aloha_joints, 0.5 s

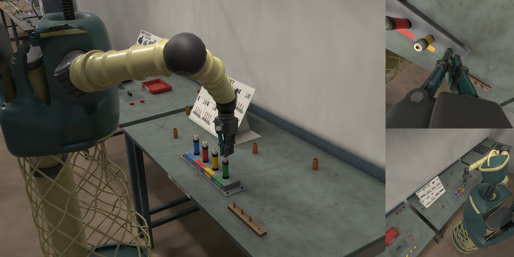R joints 117 48 39 123 90 55 -151, 598 -250 156, 0 0 -100, 60 -80 0, 8. Torso joints 823. Base. Camera 252 -1682 957, 13 89 -43, 98 -17 -5
[2.045, 0.845, 0.674, 2.140, 1.565, 0.966, -2.631, 0.07, 0.823, 0.000, 0.000, 0.000]

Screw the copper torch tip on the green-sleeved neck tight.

[2.050, 0.851, 0.666, 2.134, 1.572, 0.961, -2.184, 0.00, 0.823, 0.000, 0.000, 0.000]
